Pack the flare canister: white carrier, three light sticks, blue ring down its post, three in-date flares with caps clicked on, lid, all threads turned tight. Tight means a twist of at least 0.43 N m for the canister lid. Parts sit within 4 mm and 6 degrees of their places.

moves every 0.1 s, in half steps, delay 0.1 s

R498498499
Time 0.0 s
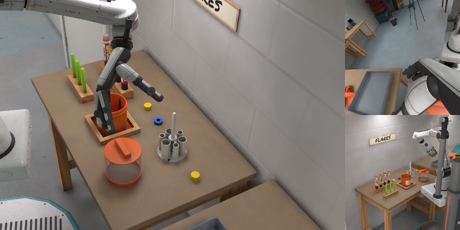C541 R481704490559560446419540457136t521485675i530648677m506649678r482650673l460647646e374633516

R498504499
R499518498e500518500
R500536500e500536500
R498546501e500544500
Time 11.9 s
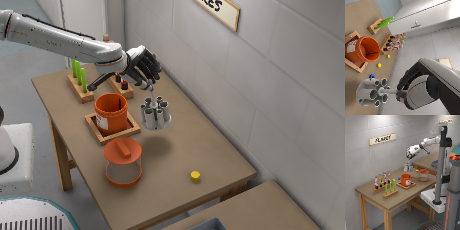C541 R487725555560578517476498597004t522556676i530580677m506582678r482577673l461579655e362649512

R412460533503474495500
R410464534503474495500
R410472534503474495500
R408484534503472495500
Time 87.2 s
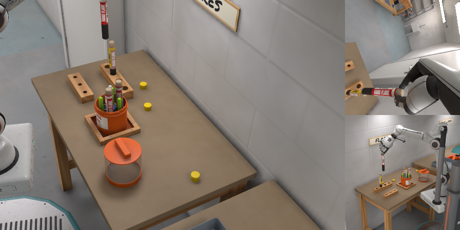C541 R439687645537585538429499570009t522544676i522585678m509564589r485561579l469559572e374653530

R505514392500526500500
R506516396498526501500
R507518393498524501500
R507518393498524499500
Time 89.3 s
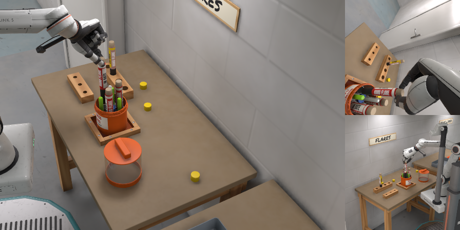C541 R443721583552585509483500599009t522544676i522585678m509564589r485561579l469559572e330654498

R494526502
R496526499
R499522498
R499518498
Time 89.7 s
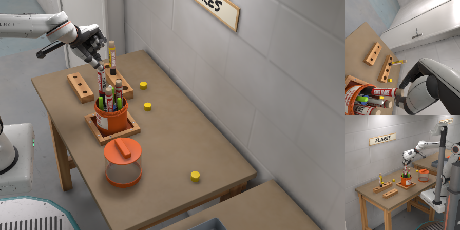C541 R442727584552585509483500599009t522544676i522585678m509564589r485561579l469559572e330654497

hold
hold
hold
R499522498
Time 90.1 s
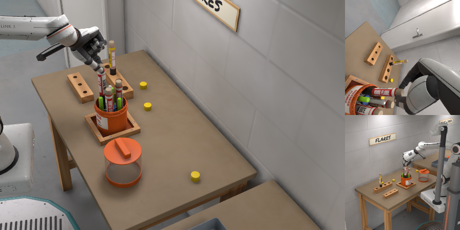C541 R442729584552585509483500599009t522544676i522585678m509564589r485561579l469559572e330654497

R502546499
R502562499
R499562498
R499552498
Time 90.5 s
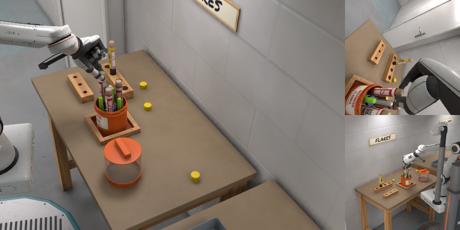C541 R443739584552585509483500599009t522544676i522585678m509564589r485561579l469559572e333653499

R499534498t500507498i501493498
R499514498t500502499i500498499
R499498498t500499500i500501500
Rt500499500i500501500
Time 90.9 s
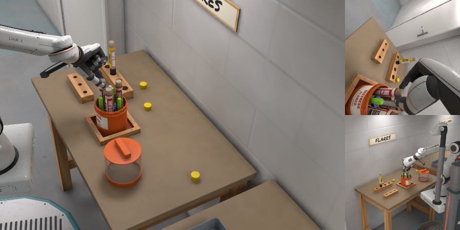C541 R443746584552585509483500599011t522543676i522586678m509564589r485561579l469559572e335653500

R499492498t500498500i500502500
Rt500498500i499502500
Rt500495500i499507500m500499502r500499502l500499502
Rt500492500i499510500m500501505
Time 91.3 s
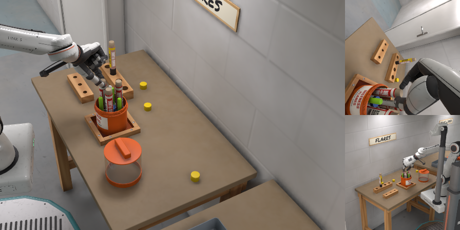C541 R443745584552585509483499599014t521541676i522589678m509564589r485561579l469559572e334653500

Rt500494500i500509500m500499507r500497508l501497507
Rm500498511r500498506l501499504
Rr501496506l501498507
Rm499501505r501498505l501499506
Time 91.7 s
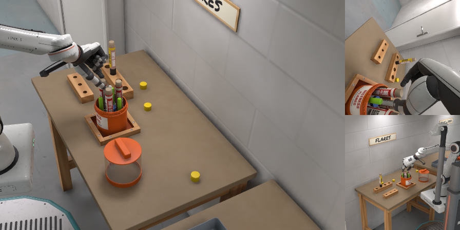C541 R443745584552585509483499599025t521534676i522599678m509562599r486558587l469557578e334653500

Rm499500503
R501500498m500500503r500500503
Rr499501502l500500501
R500500500m500500502r499501502
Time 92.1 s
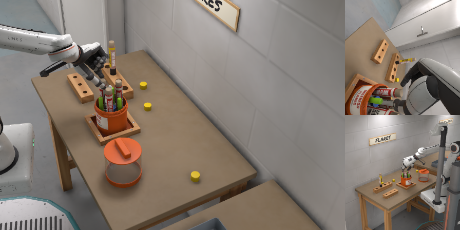C541 R443745584552585509483500599025t521534676i522599678m509562604r486556592l470556584e335653500

hold
R499488498t500496500i499504500
R501466498500498500500l501500500
R504442501500494500500i500503500
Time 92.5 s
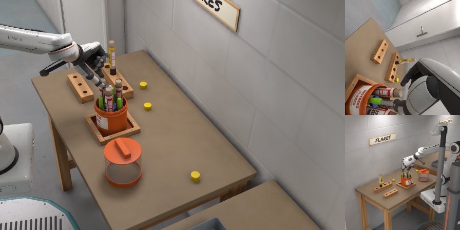C541 R443743584552585509483500599028t521532676i521601678m509562605r486557593l469556584e334653500

R512426505500490500500
R529434512500488500500
R547466523498486501500
R565500535499484502500
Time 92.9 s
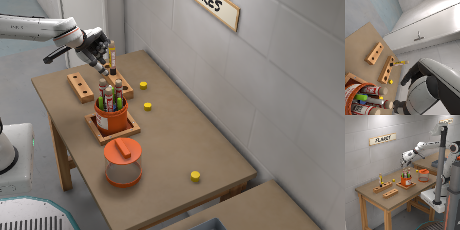C541 R447729586552584514475500597031t521530676i522603678m509562605r486557593l470556584e335652501

R575530540501484502500
R577548541502486499500
R575556540501486498500
R570564537501486498500
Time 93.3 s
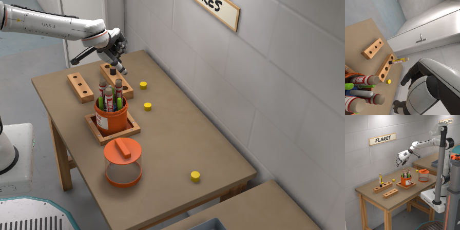C541 R463736595549585519464500593031t521530676i522603678m509562605r486557593l470556584e356649511

R562572533501486498500
R555578529501486498500
R547586525502484499500
R539590519502486499500
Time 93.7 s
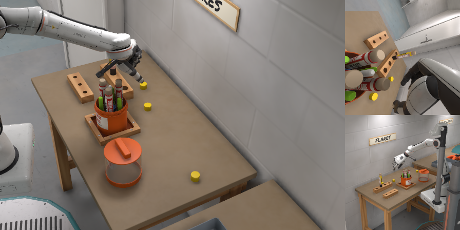C541 R476752603546585524454500589031t521530676i522603678m509562605r486557593l470556584e378652521

R531592513501486498500
R524594511501486498500
R522592510501488498500
R519576509501490498500
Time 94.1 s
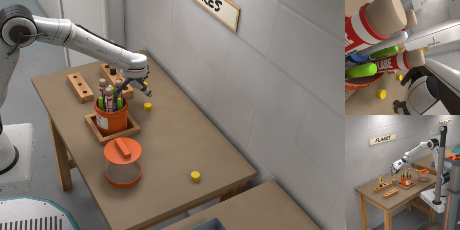C541 R483773607543585529444500583031t521530676i522603678m509562605r486557593l470556584e396660528

R514554506502492499500
R507530502
R502510499
R498500499499500498500
